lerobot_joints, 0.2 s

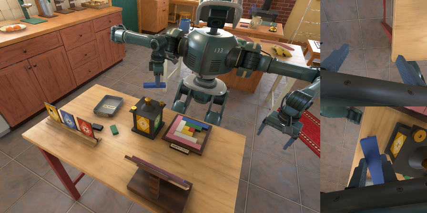R joints 109 54 -89 130 -71 95 136, 321 -180 1010, 0 0 -100, 86 52 0, 28. L joints 114 82 -111 113 -86 91 12, 378 400 939, 0 0 -100, -30 -95 0, 96. Torso joints 344. Base. Camera 1029 168 1510, -69 -32 -64, -44 90 3
{"right_j1.pos": 108.9, "right_j2.pos": 53.9, "right_j3.pos": -88.7, "right_j4.pos": 130.4, "right_j5.pos": -70.7, "right_j6.pos": 95.2, "right_j7.pos": 136.4, "right_grip.pos": 26, "left_j1.pos": 114.2, "left_j2.pos": 82.2, "left_j3.pos": -110.9, "left_j4.pos": 112.9, "left_j5.pos": -85.8, "left_j6.pos": 91.4, "left_j7.pos": 12.4, "left_grip.pos": 87, "t1.pos": 343.9, "forward.pos": 0.0, "left.pos": 0.0, "turn_left.pos": 0.0}

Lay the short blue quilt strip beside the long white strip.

{"right_j1.pos": 109.0, "right_j2.pos": 43.1, "right_j3.pos": -86.4, "right_j4.pos": 126.6, "right_j5.pos": -69.1, "right_j6.pos": 94.3, "right_j7.pos": 135.3, "right_grip.pos": 0, "left_j1.pos": 114.2, "left_j2.pos": 82.3, "left_j3.pos": -110.9, "left_j4.pos": 112.9, "left_j5.pos": -85.8, "left_j6.pos": 91.4, "left_j7.pos": 12.4, "left_grip.pos": 87, "t1.pos": 344.0, "forward.pos": 0.0, "left.pos": -0.2, "turn_left.pos": 0.0}
